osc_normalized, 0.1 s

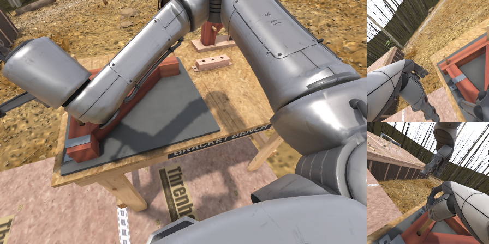R 522 162 181, 23 21 -95, 90 33 29, 0, tips 25 71 101, 24 65 114, 5 43 70, -11 41 63. L 611 236 257, 0 0 -100, -100 0 0, 104, tips 9 10 133, 25 -112 135, 7 -113 135, -11 -113 131. Base. Head -23 52. Camera 125 -28 482, 57 -25 -79, -40 -92 0

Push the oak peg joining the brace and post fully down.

[-0.001, 0.000, -0.088, 0.000, 0.000, 0.000, 1.00, 0.000, 0.000, 0.000, 0.000, 0.000, 0.000, 0.000, 0.000, 0.000, 0.000, 0.000, 0.000, 0.000, 0.000, 0.000, 0.000, 0.000, 0.000, -1.00, 0.000, 0.000, 0.000, 0.000, 0.000, 0.000, 0.000, 0.000, 0.000, 0.000, 0.000, 0.000, 0.000, 0.000, 0.000, 0.000, 0.000]
